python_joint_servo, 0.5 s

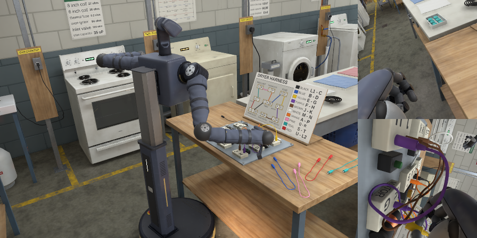R joints -38 33 45 89 120 -84 -168, 296 -483 71, 88 15 -46, -14 99 5, 1, tips 18 35 106, 19 56 108, 7 46 61, -10 44 55, -22 42 50. L joints 80 121 -84 123 120 -51 -12, 319 432 271, -6 -33 -94, -99 17 0, 13, tips 17 -27 106, 18 -67 108, 6 -44 74, -10 -40 66, -21 -39 60. Torso joints 816. Base. Camera -1026 -1407 865, 58 72 -38, 75 -65 -8
right.servo_j([-0.669, 0.580, 0.782, 1.545, 2.091, -1.468, -2.930])
right.gripper.move(0.001)
right.move_thumb(0.018, 0.035, 0.106)
right.move_index(0.019, 0.056, 0.108)
right.move_middle(0.007, 0.046, 0.061)
right.move_ring(-0.010, 0.044, 0.055)
right.move_little(-0.022, 0.042, 0.050)
left.servo_j([1.388, 2.110, -1.468, 2.140, 2.086, -0.891, -0.207])
left.gripper.move(0.013)
left.move_thumb(0.017, -0.027, 0.106)
left.move_index(0.018, -0.067, 0.108)
left.move_middle(0.006, -0.044, 0.074)
left.move_ring(-0.010, -0.040, 0.066)
left.move_little(-0.021, -0.039, 0.060)
torso.move(0.816)
base.move(0.000, 0.000, 0.000)

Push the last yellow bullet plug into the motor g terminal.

right.servo_j([-0.735, 0.603, 0.883, 1.675, 2.135, -1.466, -2.803])
right.gripper.move(0.000)
right.move_thumb(0.019, 0.046, 0.101)
right.move_index(0.021, 0.046, 0.102)
right.move_middle(0.007, 0.045, 0.062)
right.move_ring(-0.010, 0.044, 0.056)
left.servo_j([1.387, 2.109, -1.467, 2.141, 2.085, -0.890, -0.205])
left.move_ring(-0.010, -0.040, 0.065)
left.move_little(-0.021, -0.039, 0.059)
